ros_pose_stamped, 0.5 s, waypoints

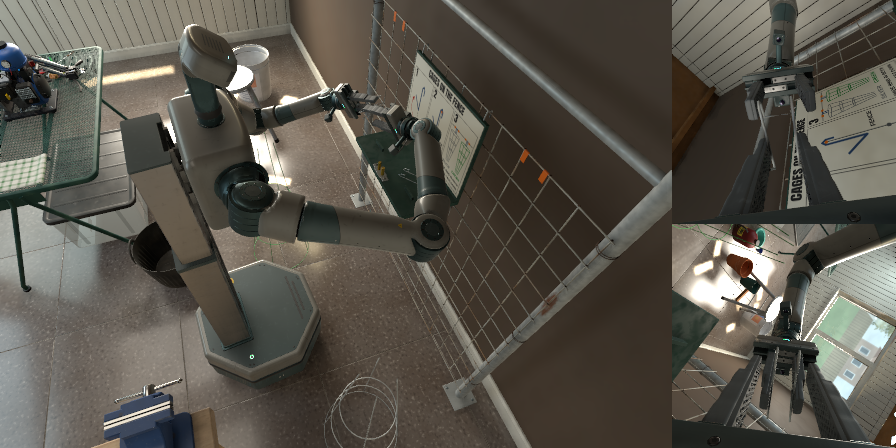R 572 84 1144, -17 92 -35, -43 24 87, 55. L 607 122 1156, 32 -86 39, 43 -23 -87, 32. Base. Camera 17 -855 1959, 25 55 -80, 92 -40 1
right_pose: {position: {x: 0.5720, y: 0.0841, z: 1.1443}, orientation: {x: -0.234, y: 0.786, z: 0.569, w: 0.059}}
right_gripper: {position: 0.0547}
left_pose: {position: {x: 0.6070, y: 0.1220, z: 1.1556}, orientation: {x: -0.008, y: 0.553, z: -0.785, w: 0.280}}
left_gripper: {position: 0.0316}
base: {forward: 0.0000, left: 0.0000, turn_left: 0.000}

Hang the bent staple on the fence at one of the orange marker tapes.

right_pose: {position: {x: 0.6019, y: 0.0134, z: 1.1221}, orientation: {x: -0.443, y: 0.802, z: 0.367, w: 0.158}}
left_pose: {position: {x: 0.6264, y: 0.1548, z: 1.1742}, orientation: {x: 0.100, y: 0.590, z: -0.621, w: 0.506}}
left_gripper: {position: 0.0000}
base: {forward: -0.0001, left: 0.0000, turn_left: 0.000}
